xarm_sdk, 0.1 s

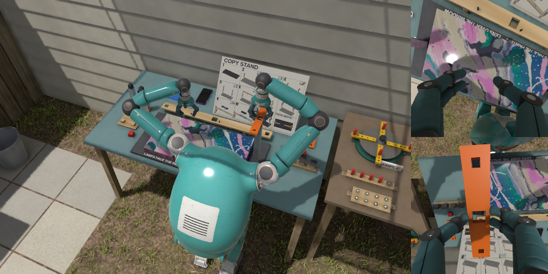R 343 -106 1097, 1 0 -100, 0 100 0, 34, tips 0 -27 145, 12 24 146, -12 24 146. L 360 308 954, 9 3 -100, 34 -94 0, 48, tips 0 33 145, 12 -32 146, -12 -32 146. Base. Camera -854 -395 2346, 59 29 -75, 40 -92 -4
right.set_servo_cartesian([342.5, -105.8, 1096.9, 179.9, 0.3, -179.7])
right.set_gripper_position(228)
right.move_thumb(0.0, -26.5, 144.6)
right.move_index(11.5, 24.4, 146.2)
right.move_middle(-11.5, 24.3, 146.1)
left.set_servo_cartesian([360.0, 308.3, 954.4, -179.9, -5.7, 19.8])
left.set_gripper_position(321)
left.move_thumb(0.0, 33.1, 145.3)
left.move_index(11.5, -31.5, 146.3)
left.move_middle(-11.5, -31.6, 146.2)
base.move(0.0, 0.0, 0.0)

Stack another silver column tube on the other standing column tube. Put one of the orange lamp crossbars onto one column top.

right.set_servo_cartesian([339.7, -108.8, 1085.9, 180.0, 0.1, -179.7])
right.set_gripper_position(129)
right.move_thumb(0.0, 0.0, 134.1)
right.move_index(11.5, 3.6, 139.4)
right.move_middle(-11.5, 4.1, 139.3)
left.set_servo_cartesian([360.2, 308.5, 954.2, -179.9, -5.6, 19.8])
left.set_gripper_position(323)
left.move_thumb(0.0, 32.8, 145.0)
left.move_index(11.5, -30.7, 146.2)
left.move_middle(-11.5, -30.8, 146.2)
base.move(-0.1, 0.1, 0.0)
